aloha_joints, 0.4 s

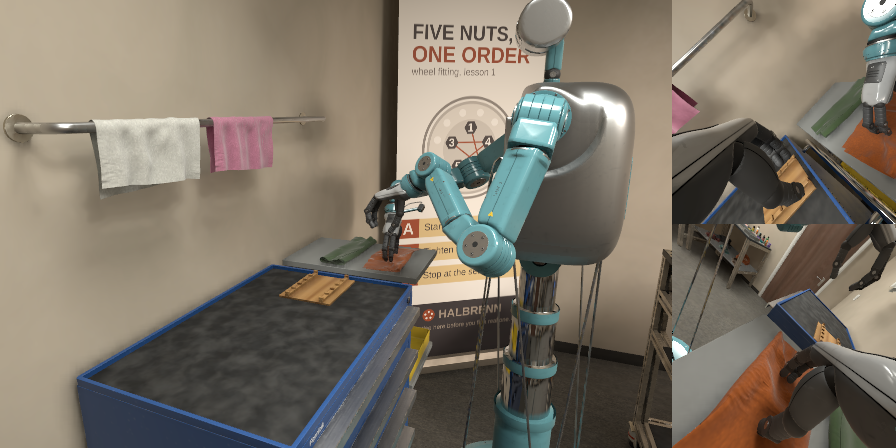R joints 48 19 -63 66 83 -62 -65, 450 -52 975, 0 0 -100, -7 100 0, 64, tips 15 7 125, 21 86 126, 4 86 125. L joints 10 29 -28 137 5 -87 36, 400 172 1132, 21 -2 -98, -97 8 -21, 36, tips 15 -21 124, 21 -72 125, 4 -72 125. Torso joints 520. Base. Camera -27 1288 1439, 44 -86 -24, -89 -46 -1
[0.180, 0.510, -0.487, 2.399, 0.084, -1.522, 0.633, 0.38, 0.015, -0.021, 0.124, 0.021, -0.072, 0.125, 0.004, -0.072, 0.125, 0.835, 0.329, -1.102, 1.146, 1.445, -1.084, -1.137, 0.66, 0.015, 0.007, 0.125, 0.021, 0.086, 0.126, 0.004, 0.086, 0.125, 0.520, 0.000, 0.000, 0.000]

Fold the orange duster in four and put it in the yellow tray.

[0.182, 0.509, -0.488, 2.397, 0.084, -1.523, 0.633, 0.38, 0.015, -0.021, 0.124, 0.021, -0.072, 0.125, 0.004, -0.072, 0.125, 0.830, 0.331, -1.100, 1.135, 1.449, -1.081, -1.151, 0.66, 0.015, 0.007, 0.125, 0.021, 0.085, 0.126, 0.004, 0.084, 0.125, 0.520, 0.000, 0.000, 0.000]
